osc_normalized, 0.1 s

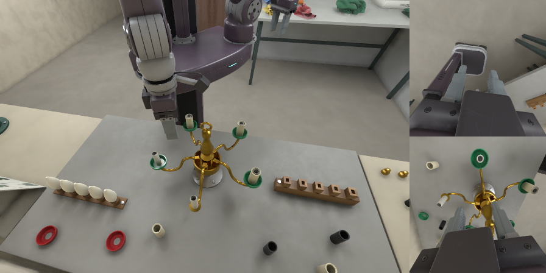R 281 -262 312, 0 1 -100, -87 50 1, 51. L 72 412 330, 0 0 -100, 100 -5 0, 42. Base. Camera 612 -390 670, -53 37 -76, 60 80 -3

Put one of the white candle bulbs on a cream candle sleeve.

[-0.037, -0.116, -0.059, 0.004, 0.000, 0.297, -0.09, 0.000, 0.000, 0.000, 0.000, 0.000, 0.000, 0.10, 0.000, 0.000, 0.000]
